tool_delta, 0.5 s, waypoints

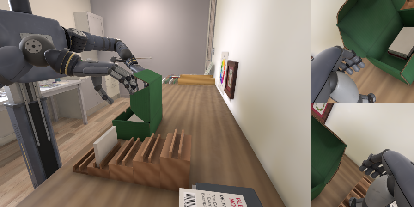R -108 117 452, 43 89 15, 89 -44 11, 56, tips 15 11 124, 21 82 126, 4 83 125, -13 83 121, -28 85 109. L -78 182 828, 14 98 -14, -71 20 67, 56, tips 15 -11 124, 21 -82 125, 4 -82 125, -12 -83 122, -28 -85 109. Camera 327, -1 31 95, 100 2 0

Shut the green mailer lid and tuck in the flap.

R519537525501507489499t500500500i500500500m500500500r500500500l500500500 L446411469527511506499t500500500i500500500m500500500r500500500l500500500
